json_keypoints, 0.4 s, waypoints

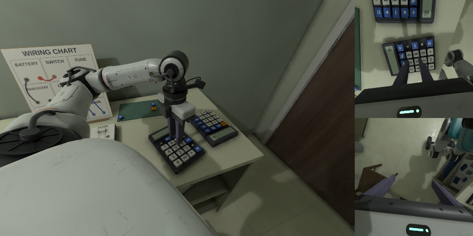R 300 -410 325, 0 0 -100, 0 100 0, 128. L 334 309 70, 0 0 -100, -8 -100 0, 32. Base. Head 49 40. Camera 126 64 434, 51 57 -64, 75 -66 0
{"right": {"points": [300.4, -410.1, 444.8, 300.4, -484.0, 324.8, 300.4, -336.0, 324.9]}, "left": {"points": [334.0, 309.0, 189.8, 331.9, 283.0, 69.8, 336.1, 335.0, 69.8]}, "base": [0.0, 0.0, 0.000], "head": [0.849, 0.699]}

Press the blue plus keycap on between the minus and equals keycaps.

{"right": {"points": [300.3, -410.0, 444.9, 300.3, -483.9, 324.8, 300.3, -335.9, 324.9]}, "left": {"points": [376.4, 448.0, 195.9, 374.2, 422.2, 75.9, 379.5, 474.0, 75.9]}, "base": [-0.2, 0.0, 0.000]}
